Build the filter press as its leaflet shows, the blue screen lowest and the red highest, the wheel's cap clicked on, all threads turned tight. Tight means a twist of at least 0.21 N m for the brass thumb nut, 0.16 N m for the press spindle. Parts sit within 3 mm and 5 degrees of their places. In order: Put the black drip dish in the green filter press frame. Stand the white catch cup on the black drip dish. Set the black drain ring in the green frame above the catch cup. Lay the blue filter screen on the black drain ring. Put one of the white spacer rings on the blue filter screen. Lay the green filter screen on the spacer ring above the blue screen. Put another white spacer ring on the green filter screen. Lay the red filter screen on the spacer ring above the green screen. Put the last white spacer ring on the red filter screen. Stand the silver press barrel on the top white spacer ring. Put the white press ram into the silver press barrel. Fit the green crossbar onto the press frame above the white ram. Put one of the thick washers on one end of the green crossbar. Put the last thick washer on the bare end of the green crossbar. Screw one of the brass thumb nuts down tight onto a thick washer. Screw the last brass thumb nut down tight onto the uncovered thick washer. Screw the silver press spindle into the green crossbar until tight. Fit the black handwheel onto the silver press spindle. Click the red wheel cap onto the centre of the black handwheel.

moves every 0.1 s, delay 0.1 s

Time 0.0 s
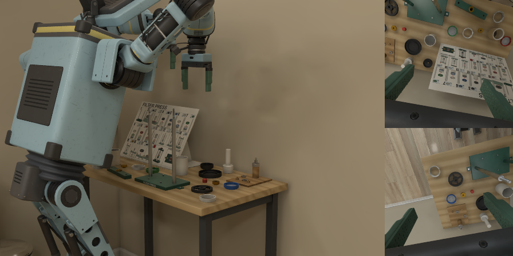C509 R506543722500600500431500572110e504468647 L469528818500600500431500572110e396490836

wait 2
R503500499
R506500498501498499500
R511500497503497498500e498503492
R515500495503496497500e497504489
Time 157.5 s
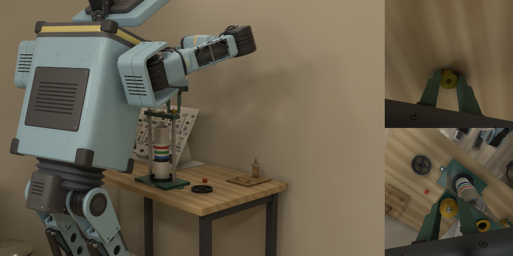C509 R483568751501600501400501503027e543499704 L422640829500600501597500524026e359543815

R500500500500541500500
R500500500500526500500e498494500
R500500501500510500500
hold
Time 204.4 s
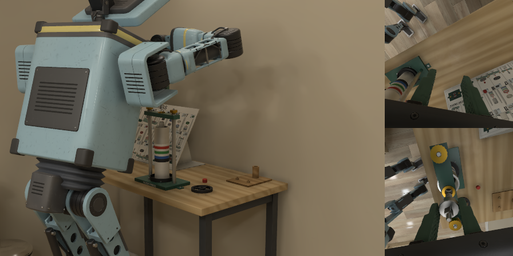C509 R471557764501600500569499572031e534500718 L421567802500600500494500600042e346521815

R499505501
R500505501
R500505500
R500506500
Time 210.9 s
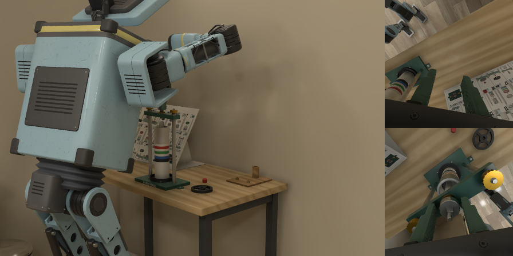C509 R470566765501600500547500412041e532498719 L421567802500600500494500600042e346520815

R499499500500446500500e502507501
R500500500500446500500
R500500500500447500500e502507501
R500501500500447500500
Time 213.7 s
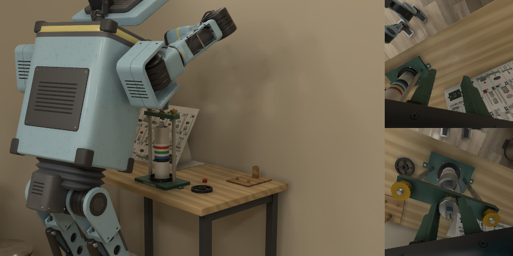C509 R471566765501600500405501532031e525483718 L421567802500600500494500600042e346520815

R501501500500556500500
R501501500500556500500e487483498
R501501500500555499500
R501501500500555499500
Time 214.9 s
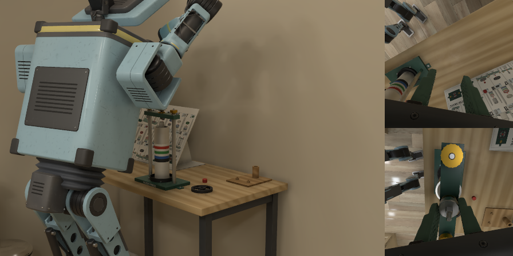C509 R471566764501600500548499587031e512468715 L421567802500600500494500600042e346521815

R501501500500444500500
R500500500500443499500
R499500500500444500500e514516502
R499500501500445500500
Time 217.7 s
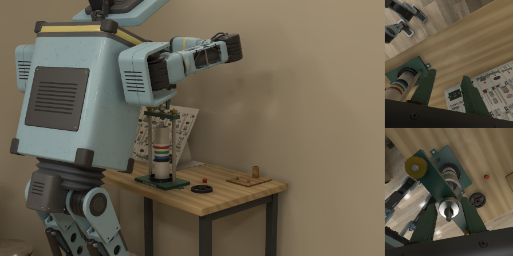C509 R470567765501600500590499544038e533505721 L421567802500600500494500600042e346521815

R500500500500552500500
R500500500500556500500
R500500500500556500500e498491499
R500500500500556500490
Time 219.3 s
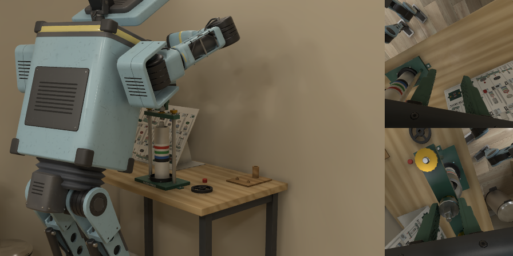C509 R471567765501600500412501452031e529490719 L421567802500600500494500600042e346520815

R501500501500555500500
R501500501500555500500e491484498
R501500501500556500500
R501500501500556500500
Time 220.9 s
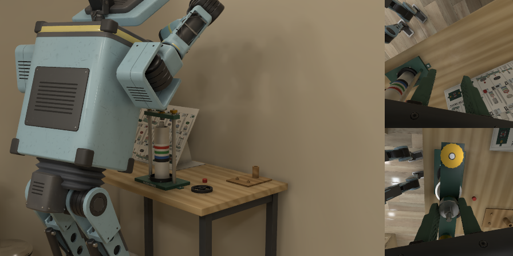C509 R471567764501600500548499587031e514470716 L421567802500600500494500600042e346521815

R501500500500445499500
R501500500500444500500e515518502
R500500501500444500500
R500500500500444500500e512517502
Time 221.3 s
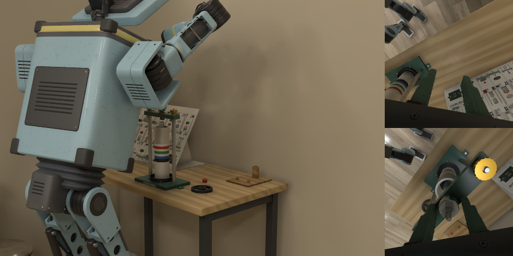C509 R471567765502600500476500597041e520477717 L421567802500600500494500600042e346520815

R500500500500445500500
R500500500500445500500e509513501
R500500501500444500500
R499500501500444499500
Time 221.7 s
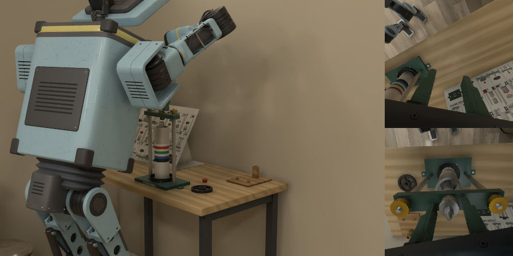C509 R471567765501600501412501548041e525483717 L421567802500600500494500600042e346521815

R499501500500445499500e506513503
R500500500500445500500
R500500500499444500500e507513501
R500500500500444500500
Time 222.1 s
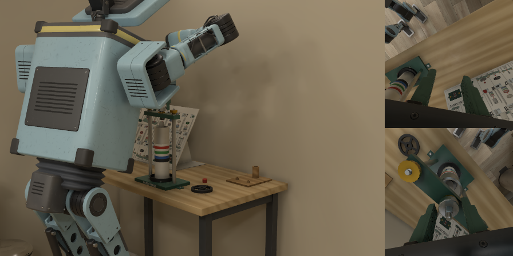C509 R471567765501600501405501468041e529490718 L421567802500600500494500600042e346521815

R500500500500444500500e505509500
R500501500500445500500
R499500500500445499500e503509502
R500500499500444499500
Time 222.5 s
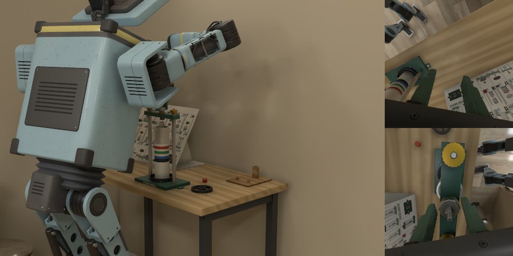C509 R471567765501600501460501409041e531495719 L421567802500600500494500600042e346521815

R500500500500444500500e503509501
R500500500500445500500
R500500500500444500500e502508501
R500500499500444500500
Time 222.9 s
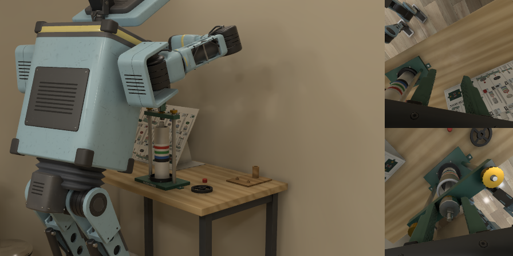C509 R470567765501600500540500408041e532499720 L421567802500600500494500600042e346521815

R500500500500445500500e502508501
R500501500500445500500
R500500500500444500500e502508501
R500500500500444500500
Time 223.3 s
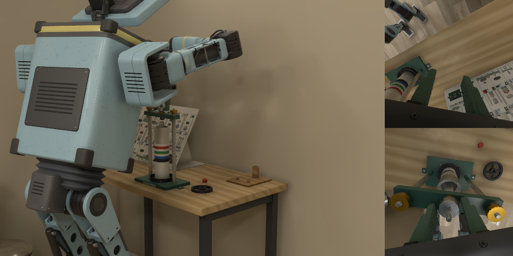C509 R470567765501600500594499467041e533503720 L421567802500600500494500600042e346521815

R500500500500444500500e502506500
R500500500500452500483
R500500500500491500500
R500501500500532500500e499494499
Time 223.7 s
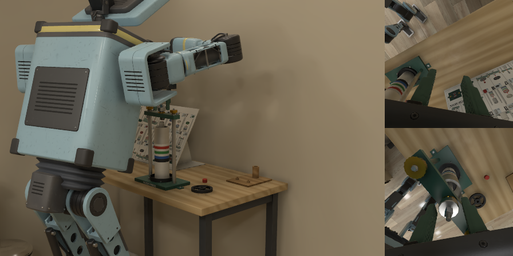C509 R470567765501600500590499544039e534506721 L421567802500600500495500600042e346520815

R500501500500552500500
R500501500500555500500
R500501500500556500500e498491499
R500501500500556500490
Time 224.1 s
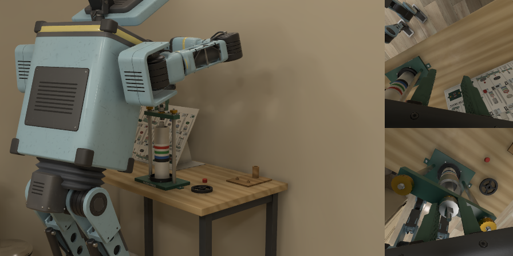C509 R470567765501600500599499484031e533504720 L421567802500600500494500600042e346520815

R500501500500556500500
R500501501500556500500e497492500
R500501501500555500500
R500501501500555500500
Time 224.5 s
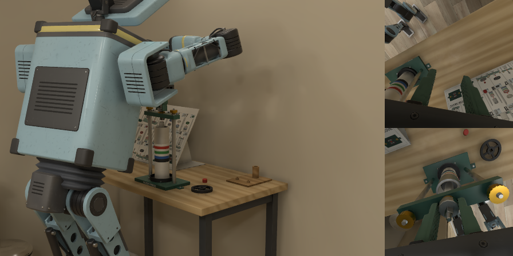C509 R470567765501600500555500416031e532500720 L421567802500600500494500600042e346520815

R500501501500556500500e497490499
R500501501500556500500
R500501501500556500500e496489499
R500501501500556500500
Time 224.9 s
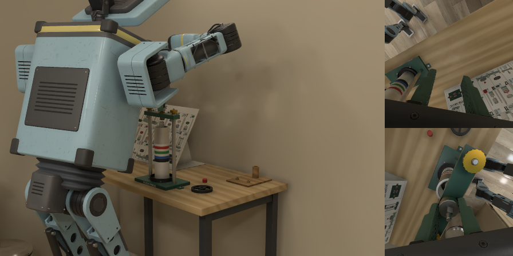C509 R470567765501600500476501403031e531496719 L421567802500600500495500600042e346521815

R500501501500556500500e495488499
R500501501500556500500
R500501501500556500500
R500501501500555500500e494487499
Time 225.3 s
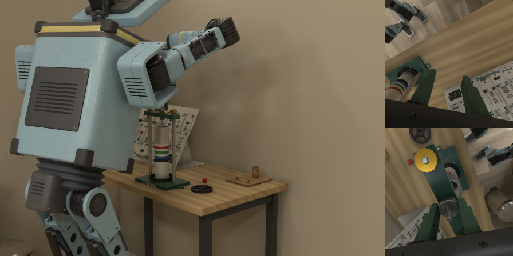C509 R471568765501600500412501453031e529491719 L421567802500600500494500600042e346521815

R501501501500555500500
R501501501500556500500e492485498
R501501501500556500500
R501501501500556500500
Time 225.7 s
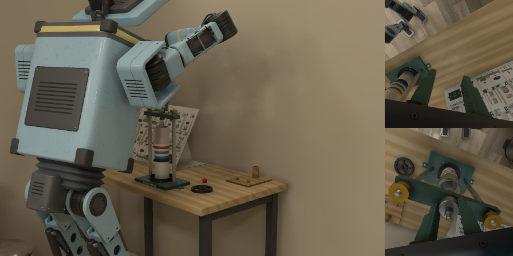C509 R471568765501600500405501532031e526485718 L421567802500600500494500600042e346521815

R501501501500556500500e491485498
R501501501500556500500
R501501500500556500500
R501501500500555500500e485482498
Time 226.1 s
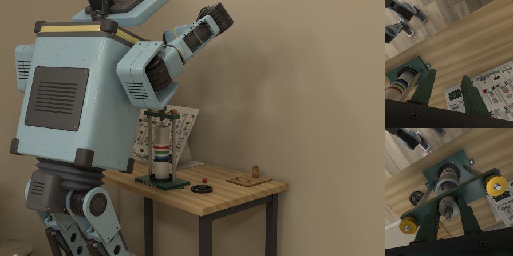C509 R471568764501600500460501592031e522479717 L421567802500600500494500600042e346520815

R500501500500555499500
R500501500500552499500
R500501500500533500500
R500500500500512500500
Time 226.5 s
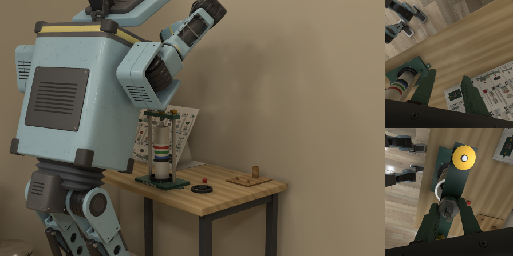C509 R471568764501600500539500592031e516472717 L421567802500600500495500600042e346521815

hold
hold
R501500500500478500510
R501500500500456500500e513513501
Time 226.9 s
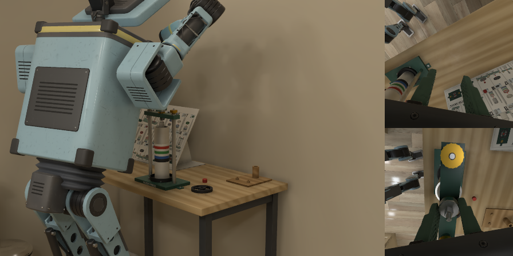C509 R471568764501600500548499588031e515471716 L421567802500600500495500600042e346521815

R501501500500448500500
R500500500500448500500
R500500500500448500500e512516502
R500500501500447500500
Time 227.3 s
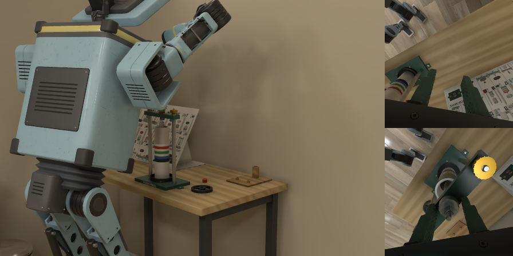C509 R471568764501600500480500598041e521478717 L421567802500600500494500600042e346521815

R500500501500447500500e509512501
R500501500500448500500
R500500500500448500500
R499501500500448500500e507513502
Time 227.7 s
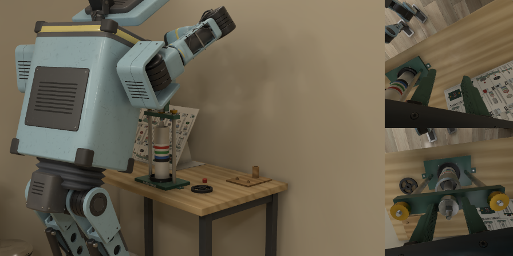C509 R471568765501600500417501555041e525484718 L421567802500600500494500600042e346520815

R499500501500447500500
R500500500500447499500e506511501
R500500500500448500500
R500500500500448500500e505511501
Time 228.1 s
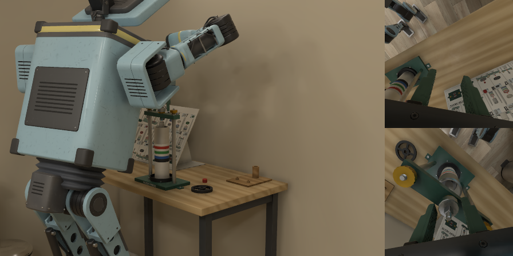C509 R471568765501600500402501481041e528490719 L421567802500600500494500600042e346521815

R500501500500448500500
R500500500500447500500e503508501
R499500500500447500500
R499500500500448500500
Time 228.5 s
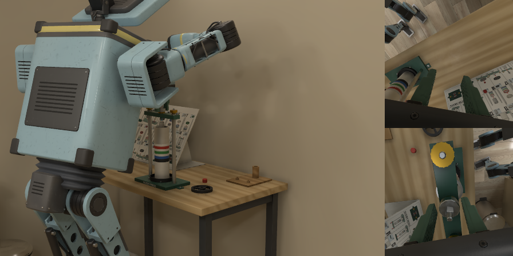C509 R471568765501600500444501417041e530494719 L421567802500600500494500600042e346521815

R500501499500448500500e503509501
R501500500500447500500
R500500500500447500500
R499500500500448500500e502507501
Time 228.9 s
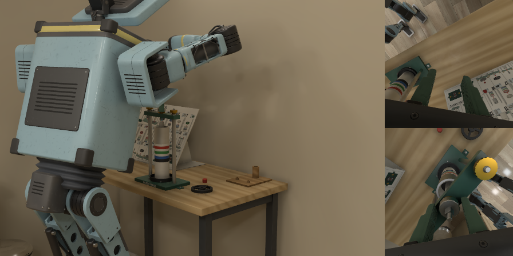C509 R470568765501600500519500402041e532498720 L421567802500600500494500600042e346520815

R500500500501448500500
R500500500501454500483
R500501499500490500500e501502500
R500500500500529500500
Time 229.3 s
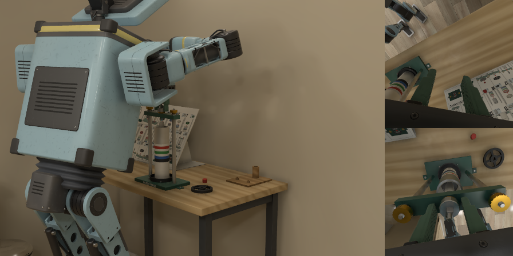C509 R470568765501600500580500441039e533502720 L421567802500600500494500600042e346520815

R500500501500548500500e496490500
R500500501500552500500
R500500501500552500500
R500500501500552500490e496490500
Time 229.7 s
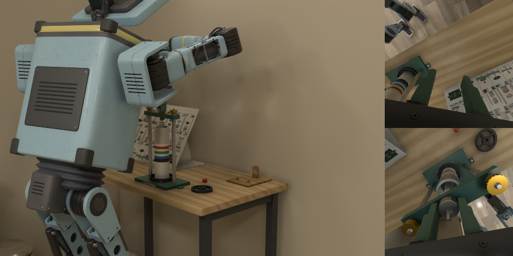C509 R470568765501600500536500407031e532499720 L421567802500600500495500600042e346520815

R500499501500552500500
R500499501500552500500
R500499501500552500500e495488499
R500499501500552500500
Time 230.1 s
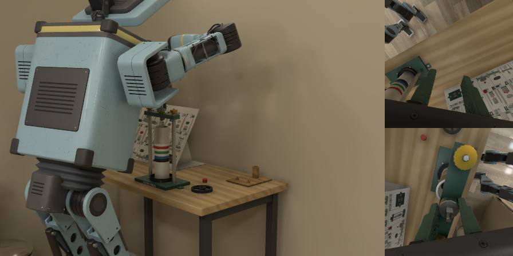C509 R470568765501600501460501408031e531496719 L421567802500600500495500600042e346521815

R500499501500552500500
R500499501500552500500e494489500
R500499501500551500500
R500499501500551500500
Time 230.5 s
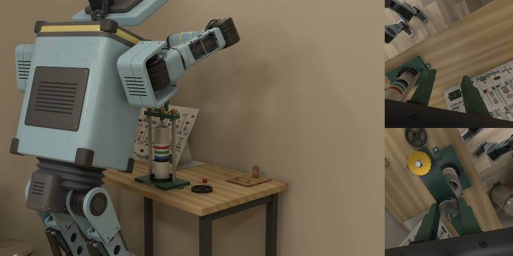C509 R471568765501600500408501462031e529491719 L421567802500600500494500600042e346520815

R501499501500552500500e495487498
R501499501500553500500
R500499500500553500500e491484498
R500500499500549500500
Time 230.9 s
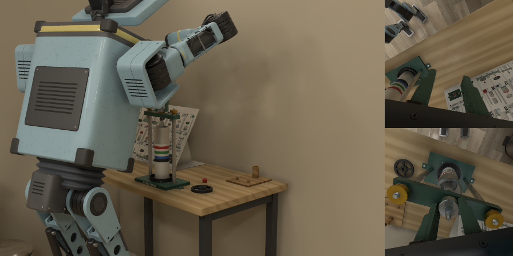C509 R471568765501600500407501536031e526486718 L421567802500600500494500600042e346520815

R500500499500532500500
R500500500
hold
hold
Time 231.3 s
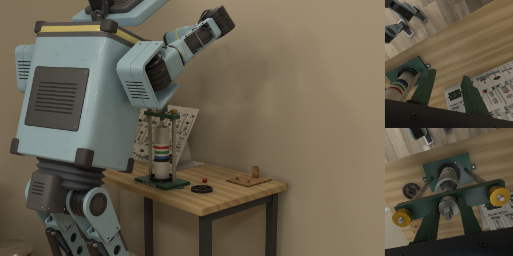C509 R471568765502600500432501574031e524483718 L421567802500600500495500600042e346520815

R500500500500524500500
R500500500500547500500e492487498
R500500500500555500500
R500500500500552500500
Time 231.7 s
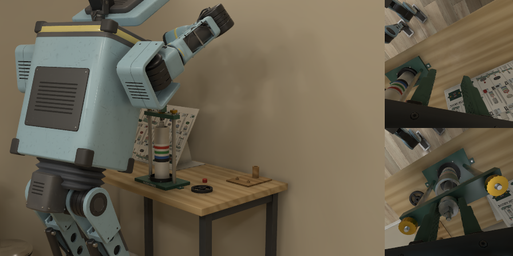C509 R471568765502600500460501592032e522480718 L421567802500600500494500600042e346520815

R500500500501533500500e492489498
R500500500500513500500
hold
R500499500500501500500
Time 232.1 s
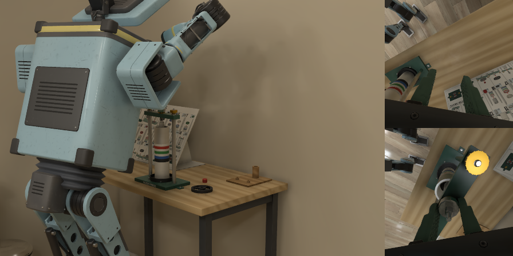C509 R471568764502600500508500600031e519476717 L421567802500600500494500600042e346521815

R500499500500501500515
hold
hold
hold
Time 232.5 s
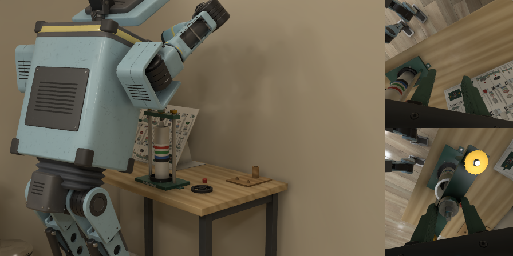C509 R471568765502600500509500600046e519476717 L421567802500600500494500600042e346521815

R500498500
R500488500
R502476500500499500500
R508475498500497500500
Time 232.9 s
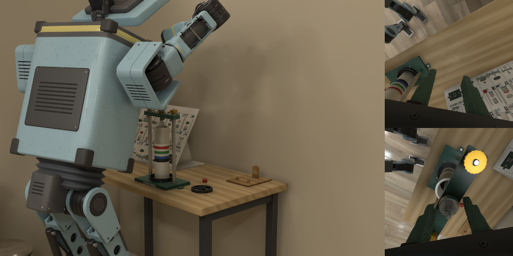C509 R471566765502600500509500600046e519475716 L421567802500600500494500600042e346521815

R515481496500495500500
R527491493500491500500e517502480
R536501490500487500507e523507476
R541512486500484500500e527514475
